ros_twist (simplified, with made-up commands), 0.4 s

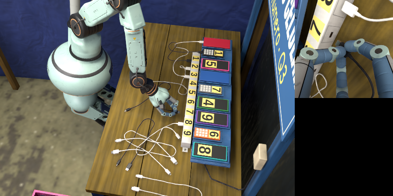R 318 -382 36, 61 -25 -75, -70 28 -66, 5, tips 0 -5 140, 14 2 144, -13 2 144. Base. Camera 81 -1226 1232, 8 61 -78, 99 -15 -1

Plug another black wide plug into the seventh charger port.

twist: {linear: {x: 0.018, y: -0.005, z: -0.008}, angular: {x: -0.04, y: -0.02, z: 0.07}}
gripper: {position: 0.000}
thumb: {thumb_x: 0.000, thumb_y: 0.000, thumb_z: 0.000}
index: {index_x: 0.000, index_y: 0.000, index_z: 0.000}
middle: {middle_x: 0.001, middle_y: 0.003, middle_z: 0.000}
cmd_vel: {linear: {x: 0.000, y: 0.000}, angular: {z: 0.000}}
